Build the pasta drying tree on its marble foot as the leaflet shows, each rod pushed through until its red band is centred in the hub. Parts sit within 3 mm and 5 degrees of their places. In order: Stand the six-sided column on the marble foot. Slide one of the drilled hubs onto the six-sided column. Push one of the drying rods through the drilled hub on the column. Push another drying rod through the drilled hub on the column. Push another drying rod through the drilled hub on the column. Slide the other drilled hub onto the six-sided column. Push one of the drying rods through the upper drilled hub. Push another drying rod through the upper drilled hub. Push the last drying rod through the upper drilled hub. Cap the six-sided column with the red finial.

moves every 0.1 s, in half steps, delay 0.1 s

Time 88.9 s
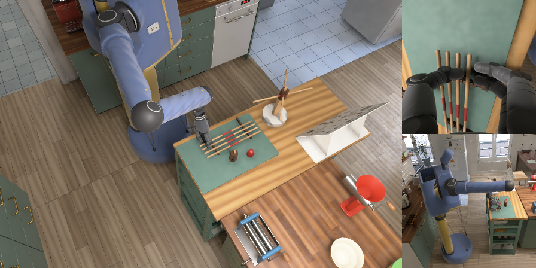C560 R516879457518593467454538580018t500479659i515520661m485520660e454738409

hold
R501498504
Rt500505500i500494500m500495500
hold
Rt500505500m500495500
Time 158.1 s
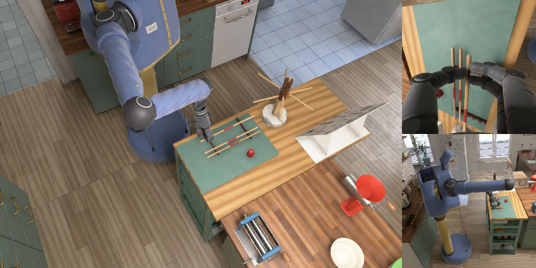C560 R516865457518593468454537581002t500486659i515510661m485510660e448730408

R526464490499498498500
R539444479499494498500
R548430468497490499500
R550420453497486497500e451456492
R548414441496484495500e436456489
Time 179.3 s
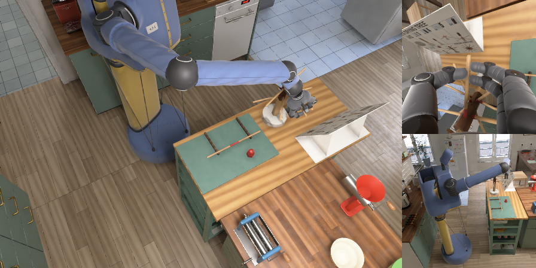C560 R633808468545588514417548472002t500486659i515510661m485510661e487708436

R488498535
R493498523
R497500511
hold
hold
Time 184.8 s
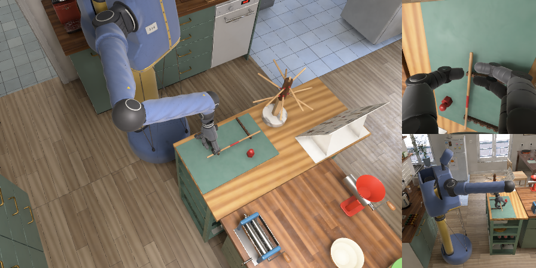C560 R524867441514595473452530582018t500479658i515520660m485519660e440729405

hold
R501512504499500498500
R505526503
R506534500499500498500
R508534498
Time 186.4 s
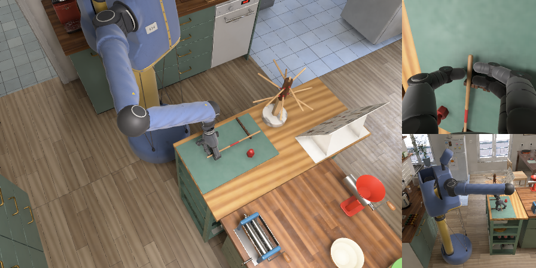C560 R526880439516595473453531582012t500482658i515517660m485517660e442738405

Rt500503500i500495500m500495500
Rt500503500i500495500m500495500
Rt500503500i500501500m500501500
Rt500500499i500498499m500498499
Rt500501498i500497498m500497498
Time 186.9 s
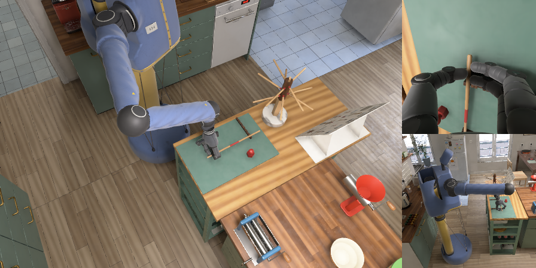C560 R526880439516595473453531582004t500486659i515512661m485512661e442738405

Ri500496498m500496498
R501494502
R499482504t500502500i500497499m500497499
R497466505
R494450513t500503499
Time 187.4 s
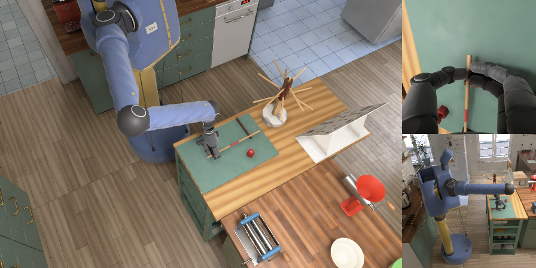C560 R526879439516595473453531582003t500486658i515511660m485511660e442737405

R492440520t500504498i500497499m500497499e487464500
R490442522m500496498e492462502
R492454520t500505497
R496474514
Rt500506496i500496498m500495497
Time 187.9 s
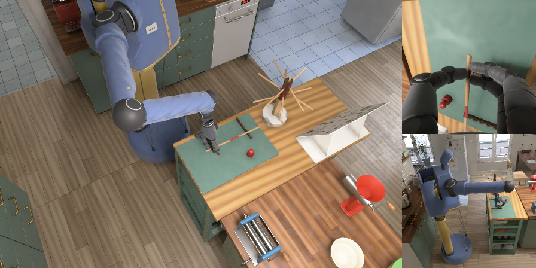C560 R524866443516595473452532582003t500486659i515511660m485511660e440728405

hold
hold
R499496503t500508496i500494498m500494497
hold
hold
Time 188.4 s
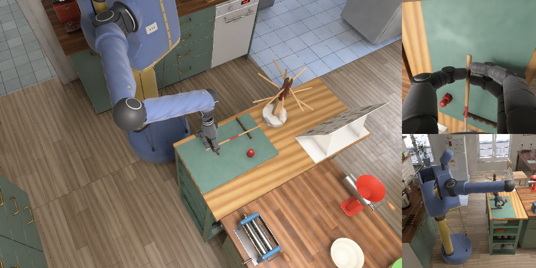C560 R524865443516595473452531582003t500486659i515511660m485511660e440728406

Rt500509494i500493496m500492496
R500496506
R497486518t500510493i500492496m500491496
R492472534
R478458555t500512493i500491496m500490495
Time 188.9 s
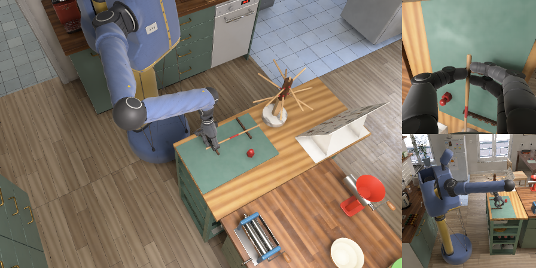C560 R523863445516595473453531582002t500486659i515511660m485511661e441727406

R466446570
R470434583e524454515
R482426590t500513491i500490495m500489494e545444528
R499422595504504501500e548442533
R510424598510510499500e536446528
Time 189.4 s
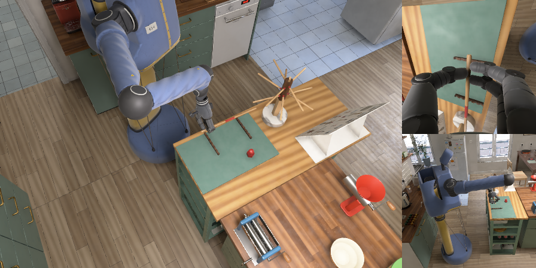C560 R517847465516595473453532582002t500486659i515511661m485511661e447716410

R515424594518520498500
R515424594527530498500
R513424594532536496500
R512424597535536497500e479476500
R511428599536536501500e481478500
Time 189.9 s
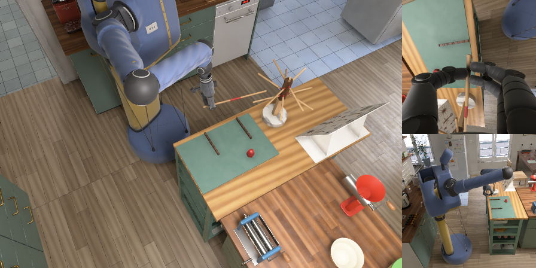C560 R520828490515598489475515596002t500486659i515511661m485511661e453704416

R509430602534538502500
R506432603535538504500
R505432601535536506500
R512436597532532507500e497500499
R524442589528528508500e513498508
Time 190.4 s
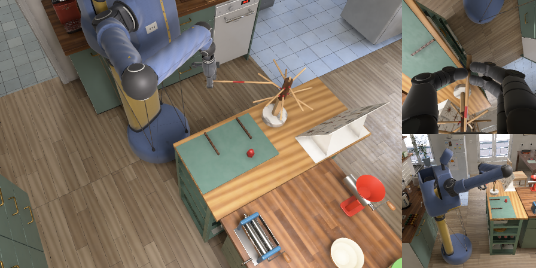C560 R521810517513598513509485599002t500486659i515511661m485511661e452699418

R542456564519518507500e519500507
R553472535511510503500
R549486514
R536494501
R518498498502500499500
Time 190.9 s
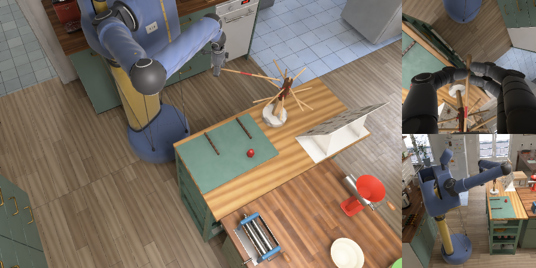C560 R532802528511597523522475594002t500486659i515511661m485511661e459697422

R505498503
hold
hold
hold
hold
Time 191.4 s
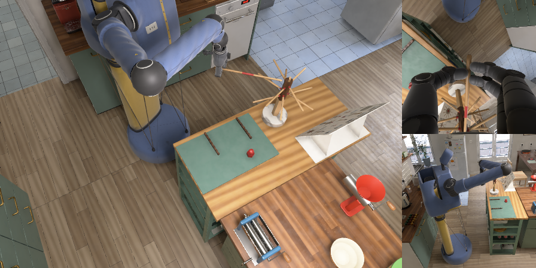C560 R534802528511597524521474594002t500486659i515511661m485511661e460698422

hold
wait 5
R501498504
R505498503
R508498504
R509498503
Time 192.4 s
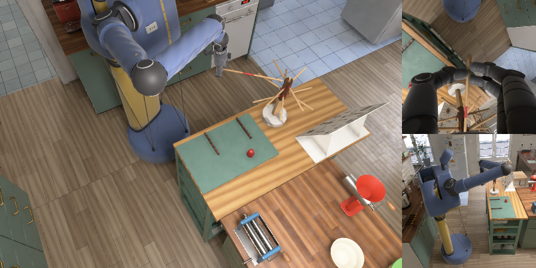C560 R534802527511597524522474594002t500486659i515511661m485511661e460698422

R509496503
R509496503
R509498503
R509498501
R509498501
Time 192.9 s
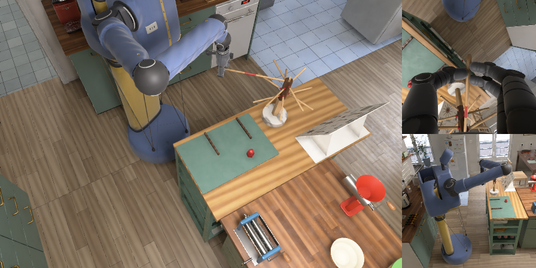C560 R537802527511597524522474594002t500486659i515511661m485511661e462698422

R509498501
R509500501
R509500501
R507498502
hold
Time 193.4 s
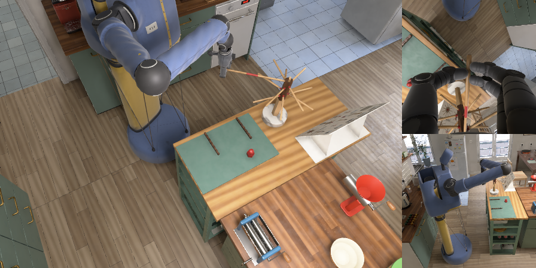C560 R540803527511597524521474594002t500486659i515511661m485511661e463699423

hold
hold
R515498500t500512491i500492496m500491495e501498502
R532500496t500511492i500493497m500492496
R549500491t500510492i500494497m500493496
R565500488499500498500t500509493
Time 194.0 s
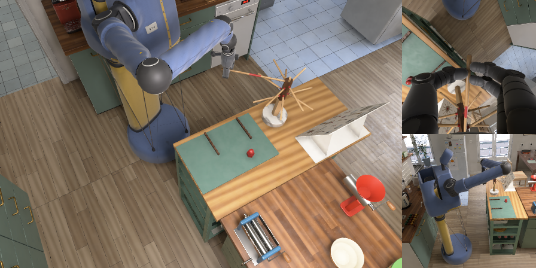C560 R544803526511597524521474594002t500486659i515511661m485511661e464698424

R575500486i500495497
R579500485i500495498m500494497e533502519
R579498485t500508494
R580498487
R580500487
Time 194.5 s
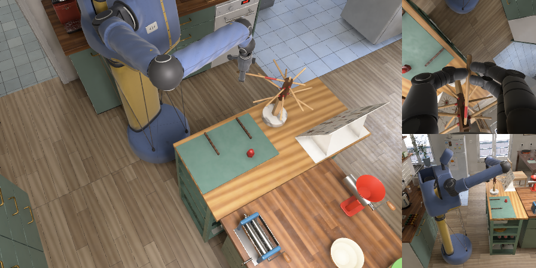C560 R565803521511596524521474594002t500486659i515511661m485511661e473699429

R575500486i500496498e538504528
R566498489
R552498492
R536498495
R527498498
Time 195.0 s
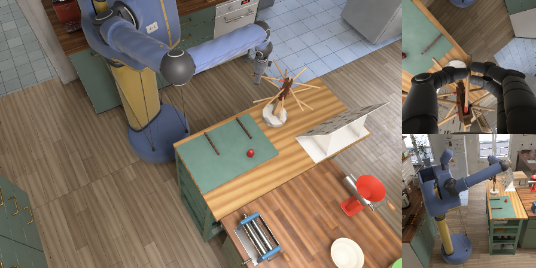C560 R583803517511596524521474594002t500486659i515511661m485511661e483700435

R515498500
R505500503
hold
hold
hold
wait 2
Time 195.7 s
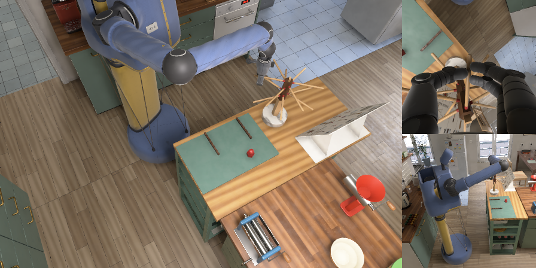C560 R586804516512596524521474594002t500486659i515511661m485511661e484701437

Rt500504497i500498499m500497498
Rt500500501i500499500m500499500
Rt500498500i500502500m500502500
Rt500497500i500503500m500503500
Rt500496499i500505500m500505500
Rt500494500i500508500m500508500
Ri500506499m500506499
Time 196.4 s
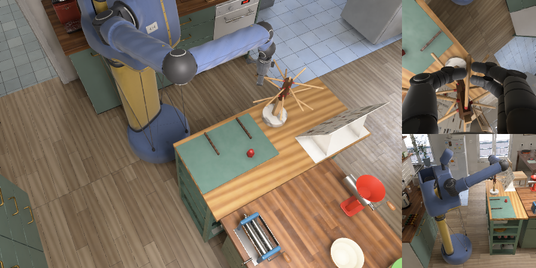C560 R586804516512596524521474594008t500484659i515514661m485514661e484701437

Rt500497500
hold
hold
R499488503
R497472497
R493456492t500492500i500508500m500507500
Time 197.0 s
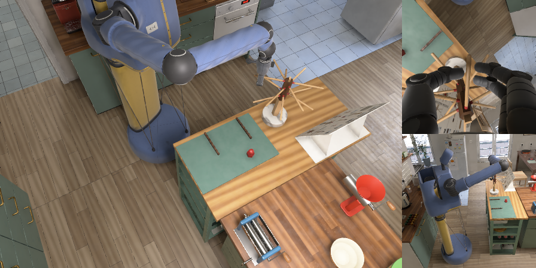C560 R586803516512596524521474594018t500479659i515519660m485520660e484700437

R492446488t500484501i500516501m500516501e481470500
R487454473t500483505i500518506m500518506
R484474450498500501500t500488505
R477504430496498499500i500506504m500506504
R475530416494498500500e462510468
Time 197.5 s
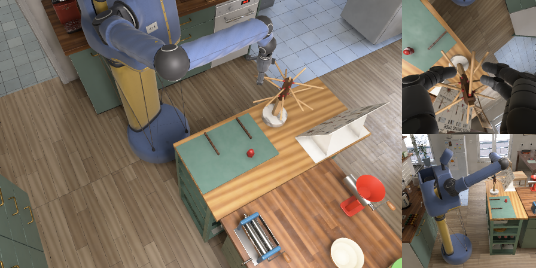C560 R583793509512597523521475594052t500462663i515537665m485537665e477694434

R476550411491500499500e465516469
R475562416489500497500
R475570422487498498500
R478576425487498498500
R482582430487500498500e486534477
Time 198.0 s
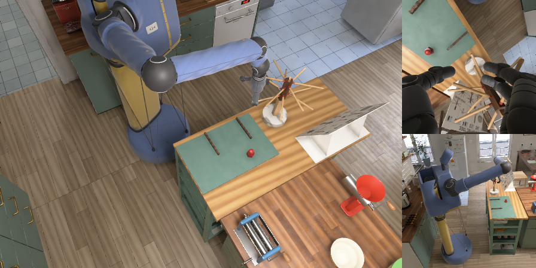C560 R577806485514598516519482596056t500460664i515538666m485538666e468699426

R484584431487500498500e489534480
R487584433487500498500e494542481
R490584430486500496500e494546481
R494582428486498496500e497544484
R498582429487498498500e500542487
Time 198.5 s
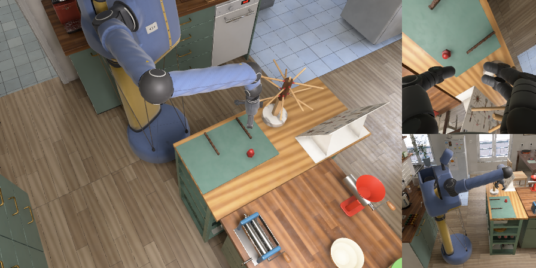C560 R573830465515599505519492598056t500460664i515538666m485538666e465709420

R503584430489500497500e505546490
R508586432491500497500e510550493
R512584446493500498500
R514578464
R510566480
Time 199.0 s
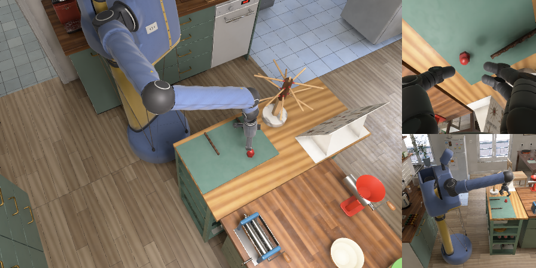C560 R575853446516599498517500598056t500460664i515538666m485538666e466721418

R508546493
R507526502
hold
hold
R499496503
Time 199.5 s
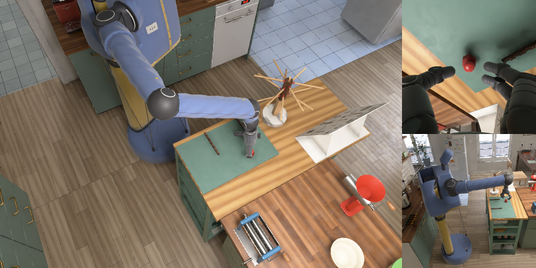C560 R577865443517599497517500598056t500460664i515538666m485538666e469729418

hold
hold
hold
R503514503
R505532503500498500500e514522506
R506544500
